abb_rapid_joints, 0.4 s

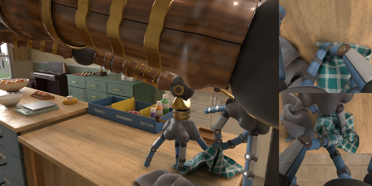R joints 90 77 -96 97 107 -82 49, 539 -521 140, -1 50 -87, 71 -60 -35, 0, tips 0 -6 176, 146 0 158, 0 13 178, -146 0 158. L joints -27 76 -99 54 83 -75 -61, 538 -387 20, 0 0 -100, 81 59 0, 0, tips 0 8 180, 116 0 177, 0 -11 180, -117 0 176. Torso joints 413. Base. Camera -70 -678 437, 77 60 -23, 61 -79 0
T_ROB_R: MoveAbsJ [89.5,77.5,-95.9,96.6,106.5,-82.4,49.3], vmax, fine, tool0;
T_ROB_R: g_MoveTo 0.0;
T_ROB_R: Set_thumb [0.0,-5.7,176.0];
T_ROB_R: Set_index [145.7,-0.1,157.6];
T_ROB_R: Set_middle [-0.3,13.2,178.1];
T_ROB_R: Set_ring [-145.9,-0.2,157.6];
T_ROB_L: MoveAbsJ [-27.1,76.2,-98.9,54.3,83.5,-74.6,-60.8], vmax, fine, tool0;
T_ROB_L: g_MoveTo 0.0;
T_ROB_L: Set_thumb [0.0,8.0,180.1];
T_ROB_L: Set_index [116.0,0.2,176.7];
T_ROB_L: Set_middle [-0.1,-10.5,180.1];
T_ROB_L: Set_ring [-116.8,-0.2,176.2];
Set_torso [412.7];
Set_base [0.0,0.0,0.0];

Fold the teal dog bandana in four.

T_ROB_R: Set_thumb [0.0,1.1,171.7];
T_ROB_R: Set_index [145.7,-0.1,157.3];
T_ROB_R: Set_middle [0.1,0.9,171.2];
T_ROB_R: Set_ring [-145.7,-0.2,157.7];
T_ROB_L: MoveAbsJ [-27.2,76.1,-98.9,54.1,83.5,-74.6,-60.9], vmax, fine, tool0;
T_ROB_L: g_MoveTo 0.4;
T_ROB_L: Set_thumb [0.0,-22.3,159.0];
T_ROB_L: Set_index [115.7,0.2,176.5];
T_ROB_L: Set_middle [-0.1,30.8,147.9];
T_ROB_L: Set_ring [-115.7,-0.3,176.6];
Set_base [0.0,0.1,0.0];
